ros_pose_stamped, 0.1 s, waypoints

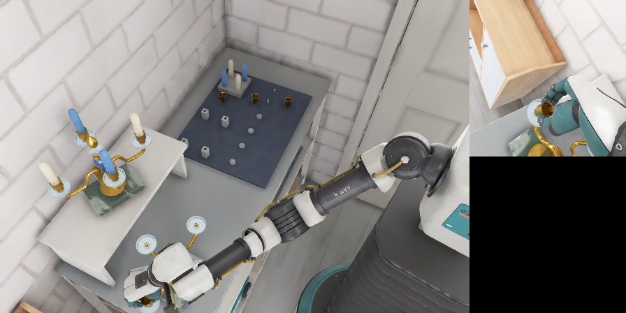R 555 -571 175, -3 1 -100, 70 -71 -3, 19, tips 16 29 124, 23 64 125, 5 63 125, -10 43 56, -22 42 51. Base. Camera 675 -194 1272, -47 -33 -82, -57 82 -1
pose: {position: {x: 0.5551, y: -0.5711, z: 0.1748}, orientation: {x: -0.925, y: -0.378, z: 0.012, w: 0.011}}
gripper: {position: 0.0195}
thumb: {thumb_x: 0.0162, thumb_y: 0.0289, thumb_z: 0.1239}
index: {index_x: 0.0230, index_y: 0.0641, index_z: 0.1254}
middle: {middle_x: 0.0054, middle_y: 0.0627, middle_z: 0.1252}
ring: {ring_x: -0.0103, ring_y: 0.0433, ring_z: 0.0561}
little: {little_x: -0.0220, little_y: 0.0421, little_z: 0.0512}
base: {forward: 0.0000, left: 0.0000, turn_left: 0.000}

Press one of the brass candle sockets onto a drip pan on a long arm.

pose: {position: {x: 0.5552, y: -0.5712, z: 0.1668}, orientation: {x: -0.924, y: -0.383, z: 0.013, w: 0.013}}
gripper: {position: 0.0051}
thumb: {thumb_x: 0.0191, thumb_y: 0.0605, thumb_z: 0.1106}
index: {index_x: 0.0206, index_y: 0.0458, index_z: 0.1186}
middle: {middle_x: 0.0054, middle_y: 0.0477, middle_z: 0.1184}
ring: {ring_x: -0.0105, ring_y: 0.0426, ring_z: 0.0567}
little: {little_x: -0.0213, little_y: 0.0411, little_z: 0.0512}
base: {forward: -0.0004, left: 0.0004, turn_left: 0.000}
